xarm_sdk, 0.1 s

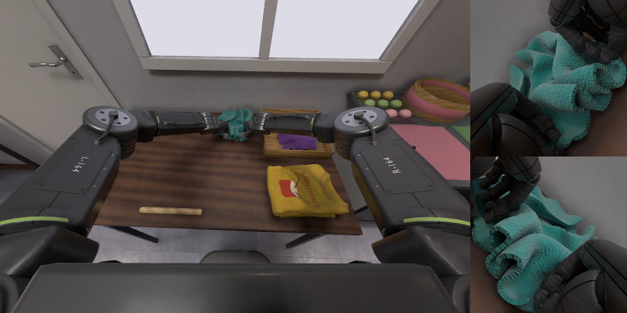R 661 -58 774, 7 2 -100, 95 31 7, 0, tips 14 36 102, 18 42 104, 3 46 105, -11 40 103, -23 42 92. L 662 55 773, 8 -3 -100, -91 40 -8, 4, tips 13 -31 103, 17 -47 105, 3 -48 104, -10 -43 102, -23 -45 92. Base. Head 0 54. Camera 126 0 1338, 59 0 -81, 0 -100 0
right.set_servo_cartesian([660.8, -58.3, 774.3, 175.9, 0.1, 108.2])
right.set_gripper_position(0)
right.move_thumb(13.8, 35.7, 102.1)
right.move_index(17.5, 41.9, 104.0)
right.move_middle(3.2, 46.0, 105.3)
right.move_ring(-10.9, 40.1, 102.5)
right.move_little(-23.1, 41.8, 92.2)
left.set_servo_cartesian([662.1, 54.7, 772.9, -175.2, 0.3, -113.7])
left.set_gripper_position(42)
left.move_thumb(13.1, -31.0, 103.3)
left.move_index(17.0, -46.8, 104.6)
left.move_middle(2.8, -48.4, 104.1)
left.move_ring(-10.3, -43.5, 102.3)
left.move_little(-22.7, -44.8, 91.7)
base.move(0.0, 0.0, 0.0)
head.move(0.1, 53.9)

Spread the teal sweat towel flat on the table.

right.set_servo_cartesian([660.7, -58.5, 771.1, 176.1, 0.1, 108.2])
right.move_thumb(14.8, 49.7, 96.2)
right.move_index(16.4, 32.9, 100.2)
right.move_middle(4.1, 39.5, 102.9)
right.move_ring(-10.9, 39.2, 102.4)
right.move_little(-23.2, 39.7, 91.2)
left.set_servo_cartesian([661.6, 55.1, 769.3, -175.5, 0.4, -113.6])
left.set_gripper_position(0)
left.move_thumb(15.2, -47.1, 96.7)
left.move_index(16.6, -36.6, 100.6)
left.move_middle(3.2, -43.6, 102.2)
left.move_ring(-10.1, -42.8, 101.9)
left.move_little(-22.7, -43.8, 91.7)
base.move(0.1, -0.2, 0.0)
head.move(0.3, 53.9)
